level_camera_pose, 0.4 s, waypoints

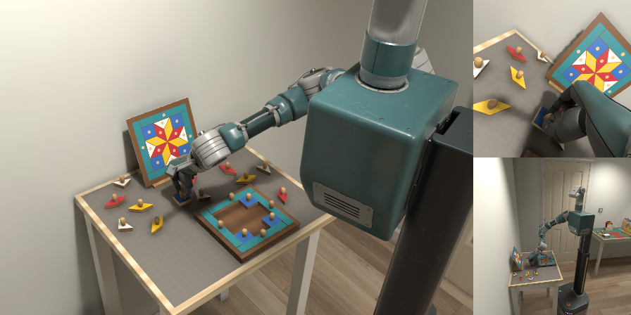R -116 871 988, 0 100 0, -66 0 76, 2, tips 15 33 124, 16 58 125, 7 44 69, -10 40 61, -21 39 55. Camera 923, 2 61 80, 100 -3 0
R471718497500600500434500576002t500500500i500500500m500500500r500500500l500500500

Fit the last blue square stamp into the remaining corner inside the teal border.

R480710493500600500435500576000t501506499i501494498m500500496r500500498l500501497
